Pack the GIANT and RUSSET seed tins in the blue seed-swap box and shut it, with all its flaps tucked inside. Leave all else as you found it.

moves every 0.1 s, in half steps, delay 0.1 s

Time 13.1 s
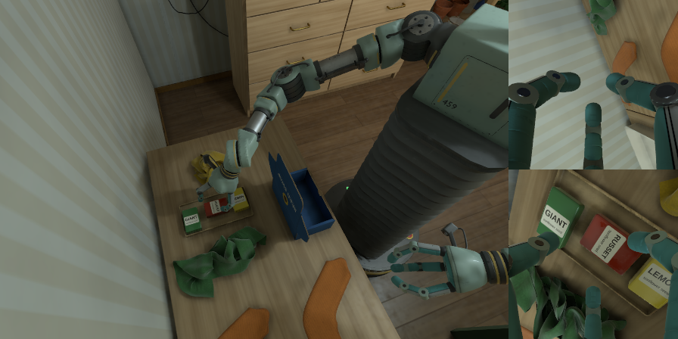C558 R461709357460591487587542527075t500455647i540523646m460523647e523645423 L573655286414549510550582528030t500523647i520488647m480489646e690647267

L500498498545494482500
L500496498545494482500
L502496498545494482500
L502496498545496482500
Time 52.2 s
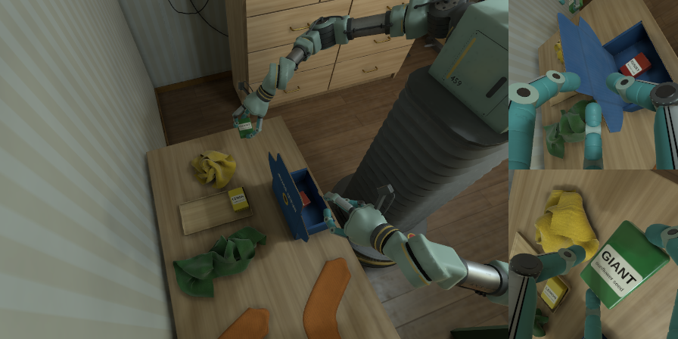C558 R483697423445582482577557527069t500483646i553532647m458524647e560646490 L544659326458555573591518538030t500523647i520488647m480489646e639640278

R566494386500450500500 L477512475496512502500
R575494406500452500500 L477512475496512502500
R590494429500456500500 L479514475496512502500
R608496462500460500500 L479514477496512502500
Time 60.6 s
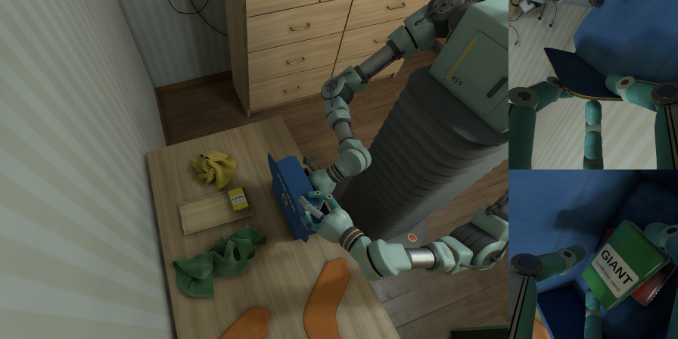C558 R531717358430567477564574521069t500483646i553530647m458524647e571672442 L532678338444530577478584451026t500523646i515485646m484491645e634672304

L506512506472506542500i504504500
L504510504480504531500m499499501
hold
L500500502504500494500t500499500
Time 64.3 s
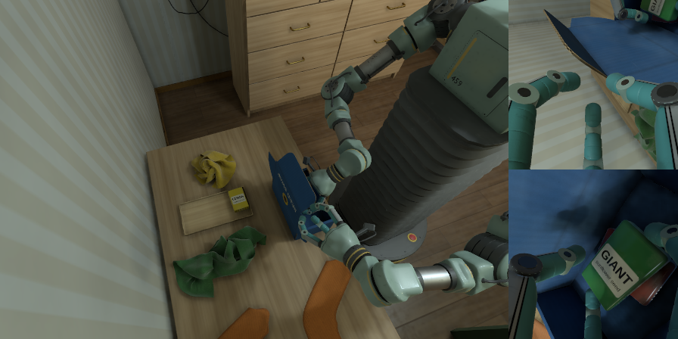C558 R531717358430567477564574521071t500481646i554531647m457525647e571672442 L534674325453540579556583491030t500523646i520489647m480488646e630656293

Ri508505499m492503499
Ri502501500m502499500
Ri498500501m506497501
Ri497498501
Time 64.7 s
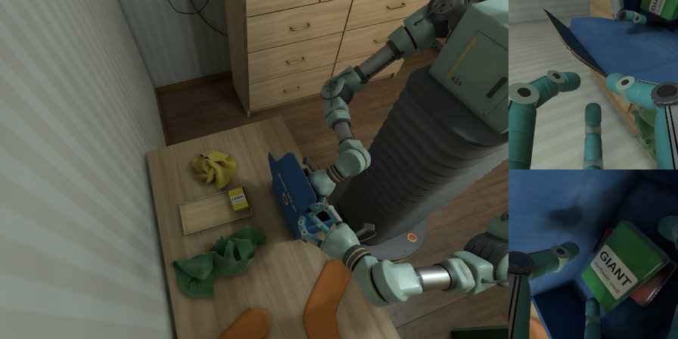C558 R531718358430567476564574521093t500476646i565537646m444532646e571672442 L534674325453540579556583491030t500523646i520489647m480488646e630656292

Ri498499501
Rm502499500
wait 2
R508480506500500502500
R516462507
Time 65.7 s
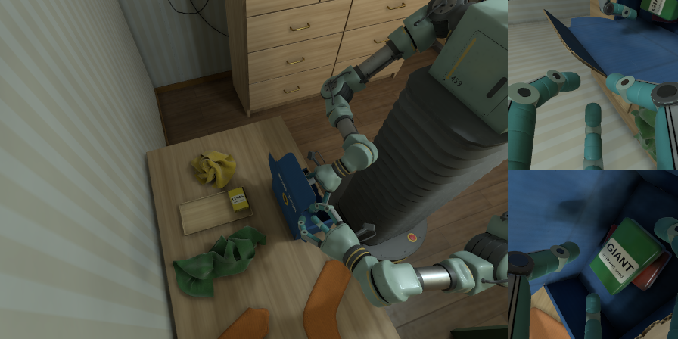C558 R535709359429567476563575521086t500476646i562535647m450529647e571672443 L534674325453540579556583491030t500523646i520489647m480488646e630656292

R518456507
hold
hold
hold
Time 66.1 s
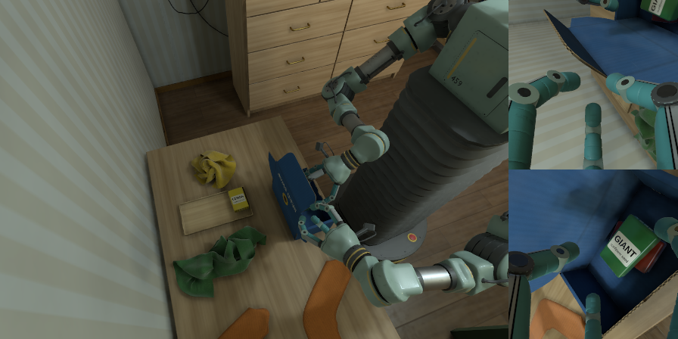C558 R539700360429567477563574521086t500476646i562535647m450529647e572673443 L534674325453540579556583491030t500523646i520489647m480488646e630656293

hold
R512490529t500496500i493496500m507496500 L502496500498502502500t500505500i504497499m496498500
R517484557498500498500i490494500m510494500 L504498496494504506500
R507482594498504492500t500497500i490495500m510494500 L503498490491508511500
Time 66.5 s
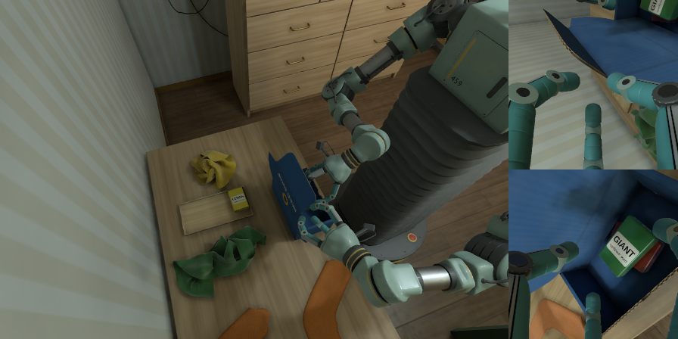C558 R540700362429567477563574521083t500474647i559534647m453527647e572673443 L534674324454540579555583490034t500526646i522488647m478487646e630656292

R486486617495510488500i490495500m510494500 L503498486485510515500
R465496628493518482500i490494500m510494500 L503498482483514519500
R451504631491524478500i490494500m511494500 L503500478481514521500
R440508625491526472500i490494500m511494500 L503500476481516521500
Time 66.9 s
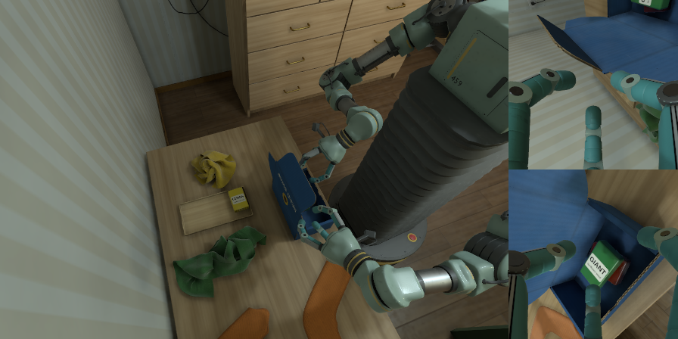C558 R537698381433571479570570514065t500472647i546527647m465520647e571674458 L534674322455542579547586480040t500528646i524486646m476486646e629655292

R430510618490528470500i490494500m510495500 L503500474479516521500
R421514596490528466500i490494500m505497500 L505498474479516521500
R414520575492528464500i489494500m503498500 L505498474479516521500
R421526556490526462500i489494500 L505500474481516521500
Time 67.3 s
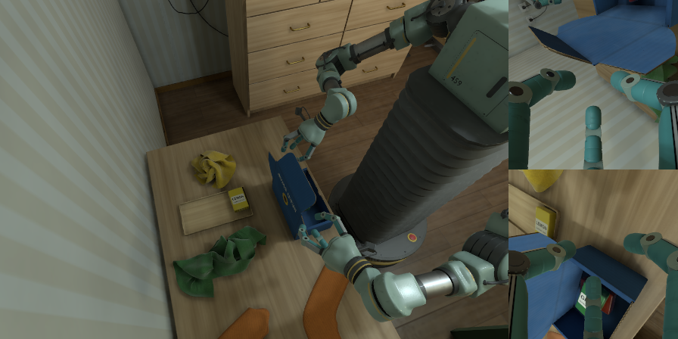C558 R526701399444581485582557499049t500472647i535520647m475515647e569669475 L534675317457546578534588467040t500528646i524486646m476486646e628653292

R432524548486526463500t500503499i497498499m504498498 L505502476481518521500
R448516543482528465500t500509498i492495497m511494496 L505504478481518521500
R458506538480528465500t500501500i498499500m501499500 L503504480481516521500
R466494534476526467500t500503499i491495498m505497498 L503506484479516521500
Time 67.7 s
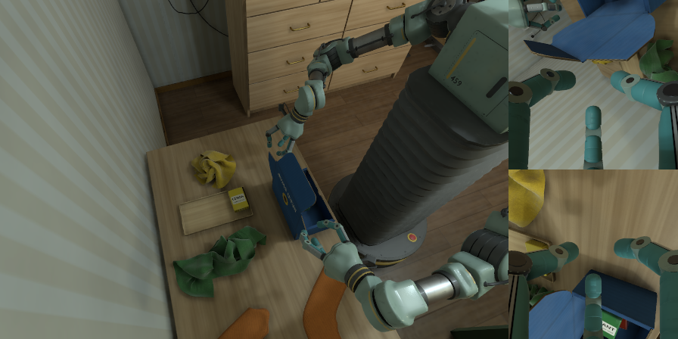C558 R515706407460590485591537481034t500477645i526515645m481511645e566663480 L534676312459549577519587454040t500528646i524486646m476486646e626651293

R468486532474526469500t500495501i499500501m494503502 L501510486479516521500
R469480528472524469500t500496501i500500501 L501514488481518521500
R469478522470524469500 L499516488481518521500
R468474510468522470500 L499520490481518521500
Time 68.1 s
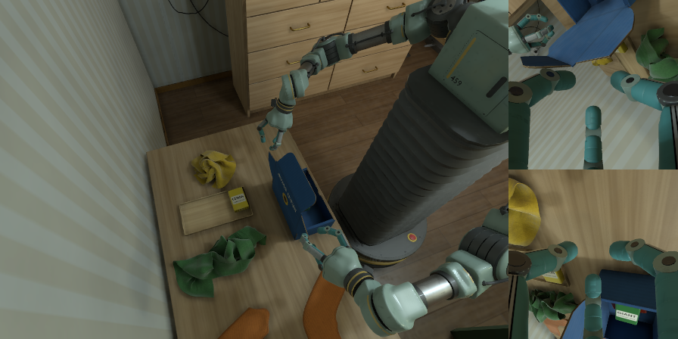C558 R509704412474594477592516464037t500473646i523514646m477513646e565660483 L534678310460553575503583444040t500528646i524486646m476486646e624649293

R468472500468522470500 L500520492481518521500
R471470487468520470500 L502522496483518521500
R475470479468518470500 L502520496483516519500
R479466475468518470500 L502516496487512515500
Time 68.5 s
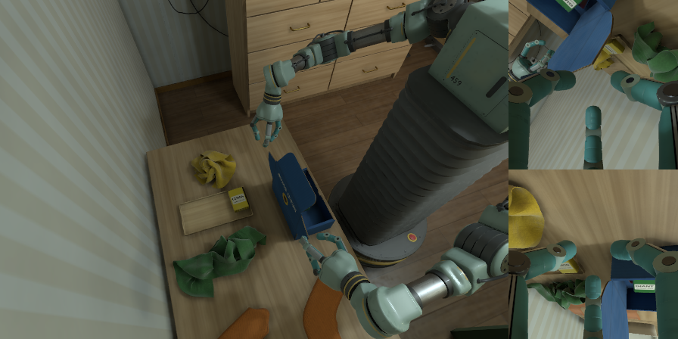C558 R504700411487592462587492452039t500472647i524514647m476514647e563657483 L534682308461556573487576436040t500528646i524486646m476486646e621649295

R483466475466518470500 L502510498491508511500
R487464477466518470500 L502504500
R491464478464518472500
R495462480464516472500
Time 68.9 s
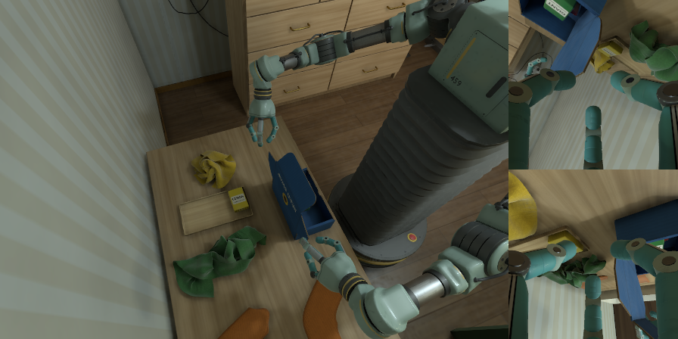C558 R501695407498584446578467447039t500472647i524514647m476514647e561655479 L533684307461557572480571433040t500528646i524486646m476486646e620648296

R501462478462514472500
R507462476462512472500
R513464471464512472500
R516468469469508474500
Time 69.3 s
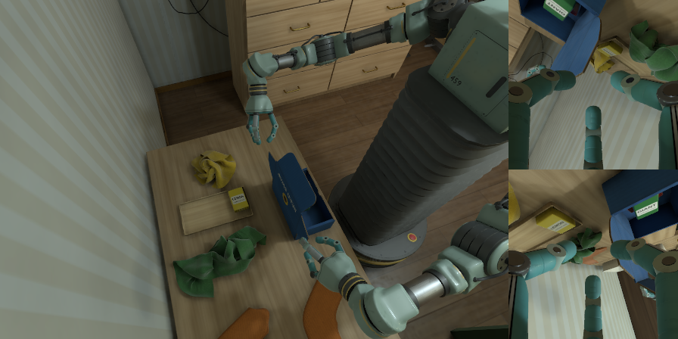C558 R501689402506570429567444450039t500472647i524514647m476514647e560655477 L533684308461557572480571433040t500528646i524486646m476486646e620648296

R519476471473506477500
R515484479481502485500
hold
hold
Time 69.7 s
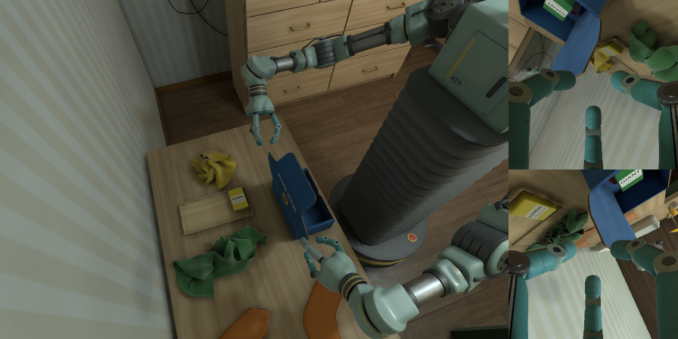C558 R503685398511558419557430457039t500472647i524514647m476514647e561657476 L533684308461557572480571433040t500528646i524486646m476486646e620648296

hold
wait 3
R504496500 L508496500
hold
hold
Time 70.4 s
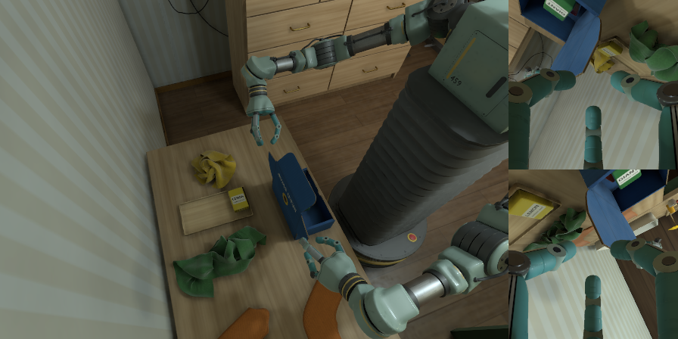C558 R504685397512557419557429458039t500472647i524514647m476514647e561657475 L533684307461557572480571433040t500528646i524486646m476486646e620649296

R504496500
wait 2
R508504492t500505500i496497500m504498500 L503502512t500496500i497502500m504502500
R511510479 L499510522
R518522465t500505500i496497500m504498500 L494520538t500496500i497502500
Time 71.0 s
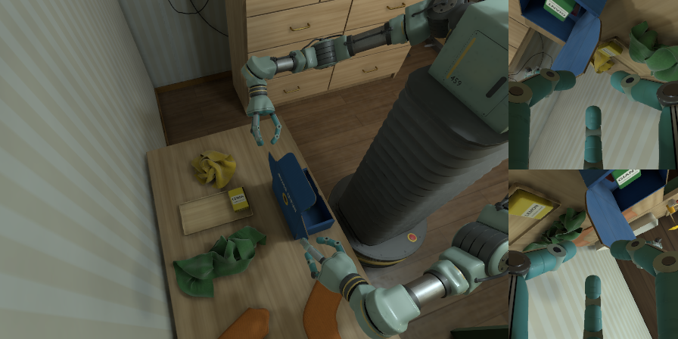C558 R504685397512557419557429458038t500473647i524514647m476513647e561657475 L534684307461557572480571433039t500527646i524486646m476486646e621649296

R522528455t500505500i495498500m504498500 L490528547t500496500i497502500m504502500
R523534451500502500500t500505500i495498500m504498500 L489532553t500496500i497502500m504502500
R523532451t500505500i495498500m504498500 L493532550t500496500i497502500m504502500
R518522467t500505500i495497500m504497500 L496520538t500496500i496502500m504502500
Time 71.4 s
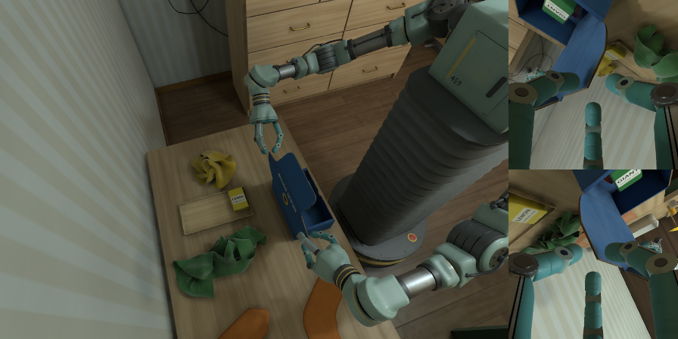C558 R507689390512557419557429458026t500480647i518511647m481511647e562660472 L532689314461557572480571433028t500522646i520488646m481489646e620653299

R515510481t500505500i495497500m504497500 L503510522t500496500m504502500
R510500495t500505500i495497500m505497500 L507500510t500496500i496502500m504502500
R508498500t500505500i495497500m505498500 L508496506t500496500i496502500m504503500
R506496502t500505500i495497500m505498500 L508496504t500496500m504503500
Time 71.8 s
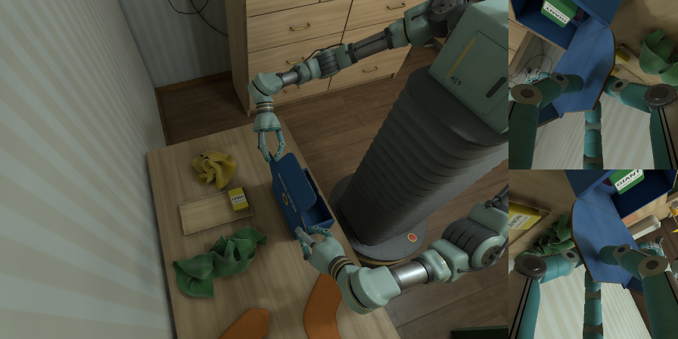C558 R509693386511557419557429458014t500486647i512508647m486508647e564663470 L531692319461557572480571433019t500517646i517490646m485491646e621656301

R506496502t500505500i495497500m505497500 Lt500496500i496502500m504503500
Rt500506499i499499499m505497499 Lt500496500i496502500m504502500
Rt500507499m505497500 Lt500496500i496502500m504502500
Rm505497500 Lt500495500i496502500m505502500
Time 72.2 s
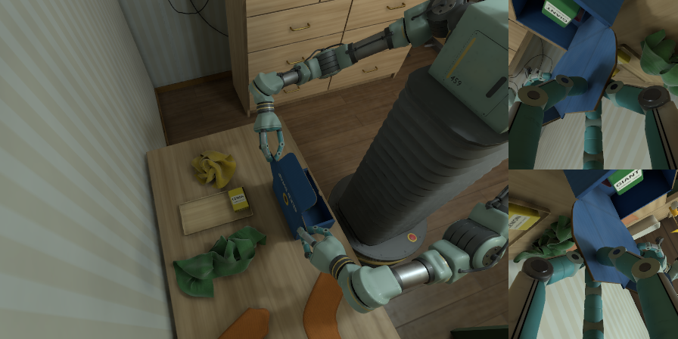C558 R509693386511557419557429458005t500490648i510506648m491505647e564663470 L531692319461557572480571433009t500512646i512493646m490494647e622657301

Rt500502498i496497498m501499499 Lt500495500i500501500m505503500
Rt500507495i488493494m508495494 Lt500495500i501500500m504503500
Rt500513492i481489489m515491489 Lt500497498i496503498m503502498
Rt500517490i477487485m519489486 Lt500492495i487508493m511506492
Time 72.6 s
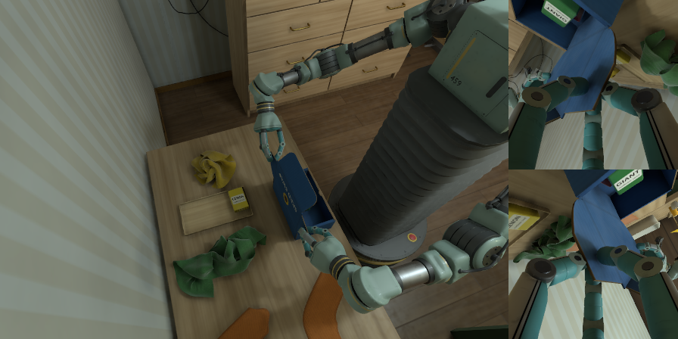C558 R509693386511557419557429458002t500492647i510506647m494504646e564663470 L532692319461557572480571433004t500509647i512493647m494496648e622657301

R504498502500504500500 L506496504498498500500t500489493i483510490m514509489
R510498503500512500500 L510496503498490500500i485509491
R518498505500524500500e527530527 L516498505500478500500t500489494i485509491
R526498505500536500500 L522498509500464500500m514508491
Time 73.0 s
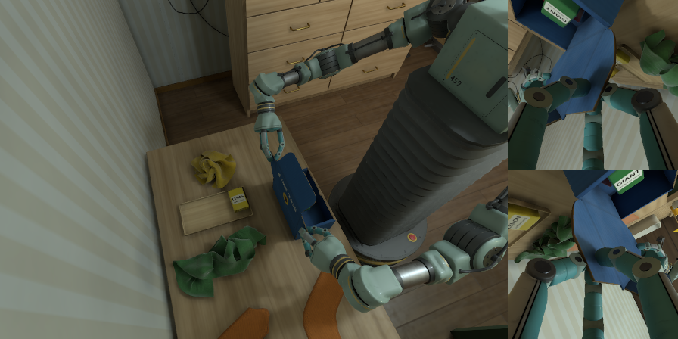C558 R510693386510557419556429457000t500493646i509505647m495503646e565664471 L532692320460558571481571432000t500508646i510494646m495497646e623658300

R532498504500546500500 L529498513500456502500t500488493i484509490m515509490
R534498500500550500500 L529496515500452502500t500486492i482510488m517510488
R534498498500552500500 L527496519500450502500t500485491i480511486m518511486
R532498494498550500500 L521496521502450500500
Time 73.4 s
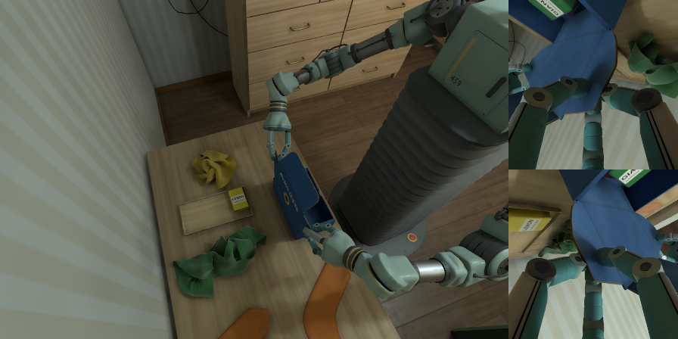C558 R513693387490558419544430444000t500493646i509505647m495503645e572671480 L535692321445558560496570429000t500507646i510495646m496497646e637667296

R532498490498550500500 L519496523502450502500i480511487
R529498488498550500500e549552483 L517496527502450502500
R529498484498552500500 L516498529502450502500
R529498482496552500500 L514498531502448502500
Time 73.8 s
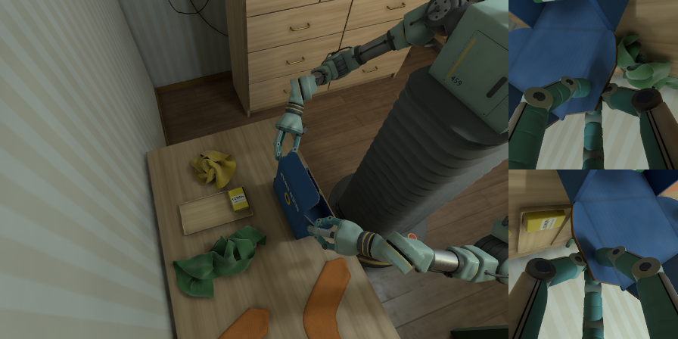C558 R517693386467558425527430434000t500493646i509505647m495503645e580677483 L538692323430558542517571431000t500508646i509495646m495498646e648674296

R529500480496552502500 L512500535502448504500
R531502480496552502500 L512500537502448506500
R533504478494552504500 L514504539502450508500
R537508478492550506500m518491487 L516508541503450510500
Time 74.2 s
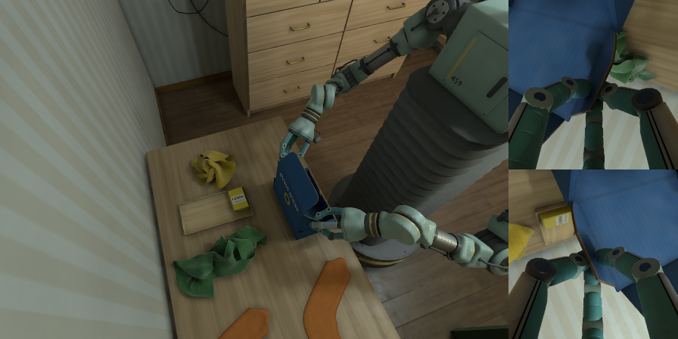C558 R521693384446556437507428431000t500493646i508505647m494502646e590687474 L540692327420556520535572439000t500508646i509495646m495498646e653683305

R543516478491548511500 L520516545501454514500
R549526481491542513500 L528526547501458516500
R553540487489530517500 L536540542499470520500
R554552497487516521500 L542552534499484524500
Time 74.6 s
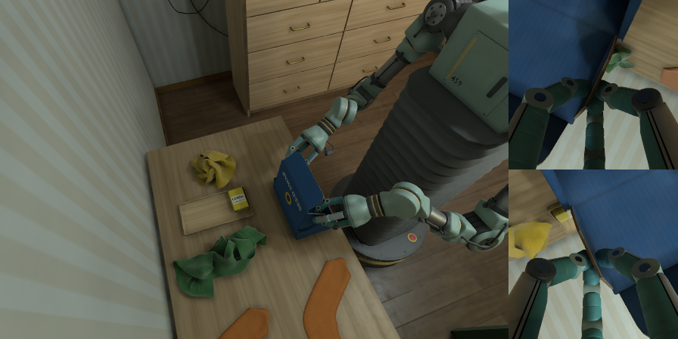C558 R527695382428549452492425435000t500493646i508506647m494501646e607697460 L543694332413549498544575451000t500507646i508494646m494499646e657694323

R548560505489502521500i480486485 L541560524497498524500
R539562512491494518500i481486485 L537564514497506520500
R527552511493490512500 L526552507499508514500
R514536505 L514536503i482513487
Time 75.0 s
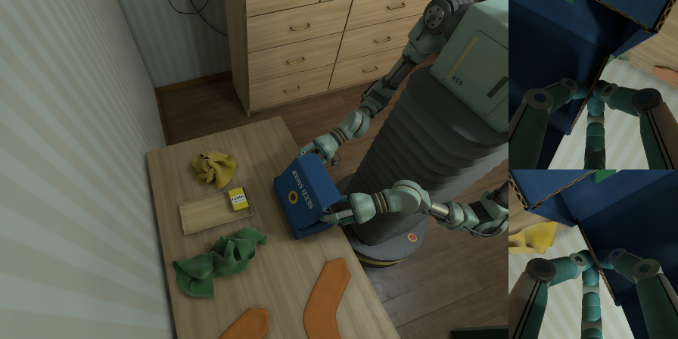C558 R534702383419537454497420441000t500493646i507506647m493501645e621701464 L550702336407537491536581453000t500507646i508494646m493500646e671700332

R506518502 L506518504
hold
hold
hold
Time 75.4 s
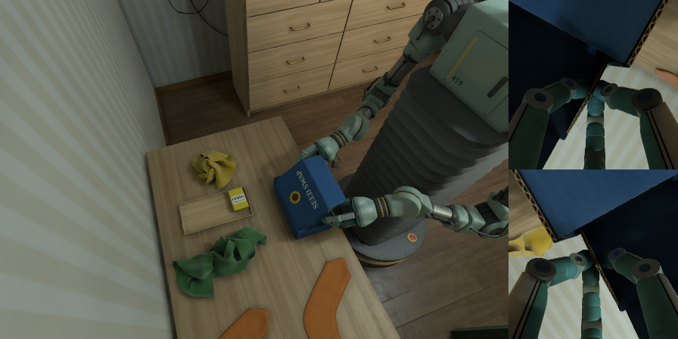C558 R536706384419533451502418443000t500493646i508506647m493501645e624701468 L552705336406533493532582452000t500507646i508494646m494499646e675700331

R502504498 L500504502500502496500t500489493i486509490m516507490
L500502502500502494500t500496498i495503497m506502497
Lt500501500i501500500m499500500
L502500500t500502500i502499500m498499500
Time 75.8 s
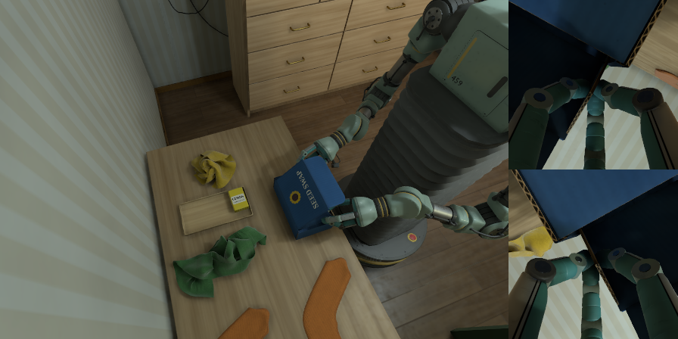C558 R536706384419533451502418443000t500493646i508506647m493501645e624701468 L552705336406534494533582452001t500508646i509494646m493499646e675700331

Lt500503500i503499500m497498500
L502498500t500504500i503498500m497498500
L502496500t500513500i510495500m489492500
Lt500519499i513493500m486489500
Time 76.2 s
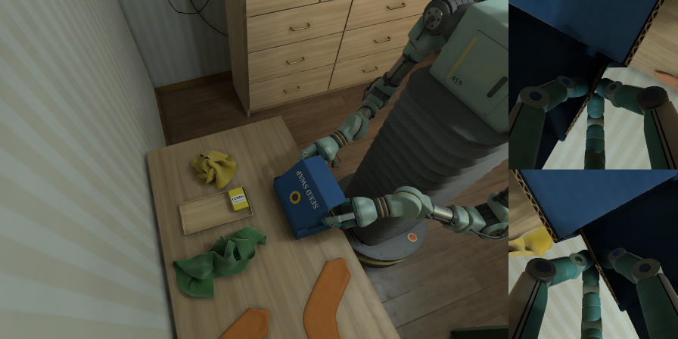C558 R536706384419533451502418443000t500493646i508506647m493501645e624701468 L552706336407535494534581452009t500513646i512492646m490497646e675699330

L506494500t500515499i510495500
L512494501t500506500
L534496508t500500501
L557496515500500502500t500498501m499499501
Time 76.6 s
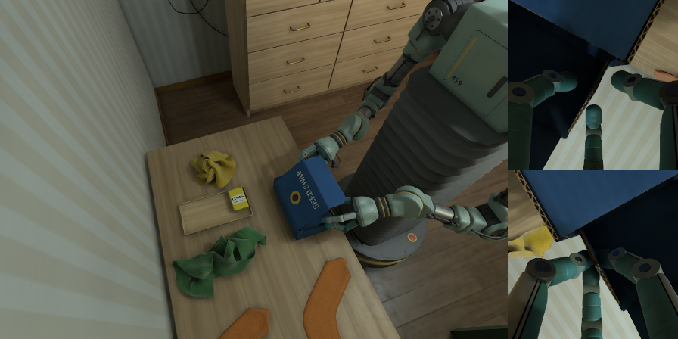C558 R536706384419533451502418443000t500493646i508506647m493501645e624701468 L553705336407535494534581452038t500529646i523486646m477487646e675699330

L563496519
L553496515
L533498510500500502500
hold
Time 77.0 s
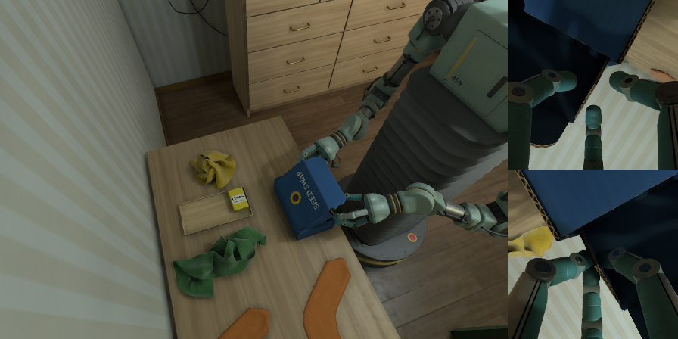C558 R536706384420533451502418443000t500493646i508506647m493501645e624701468 L562705339406535494533581452038t500527647i523486646m476487647e684700332

hold
L502498500
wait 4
L500498500
L498498500
hold
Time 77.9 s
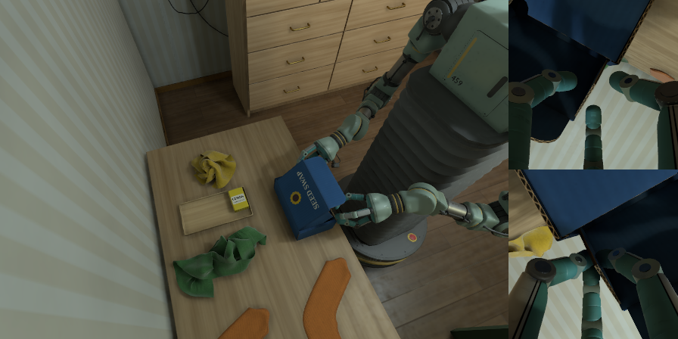C558 R536706384420533451502418443000t500493646i508506647m493501645e624701468 L563705339406534494533581452037t500527647i523486646m477487647e686700332

L500498500
hold
hold
L507494486496506496500t500491500i493504500m508504500
L513488471493512490500t500498499i498501499m503502499
